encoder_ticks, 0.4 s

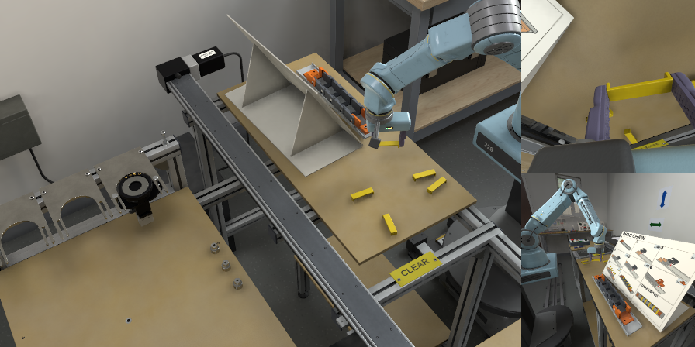R joints -10 43 -47 120 41 46 36, 460 -177 73, 1 1 -100, -86 51 -1, 58. Torso joints 521. Base. Camera 1260 767 1272, -30 -62 -73, -86 50 -7
1930,2539,1515,3412,2511,2575,2458,58,521,0,0,2048

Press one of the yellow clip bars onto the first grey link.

2153,2537,1587,3347,2452,2568,2154,48,520,0,0,2048
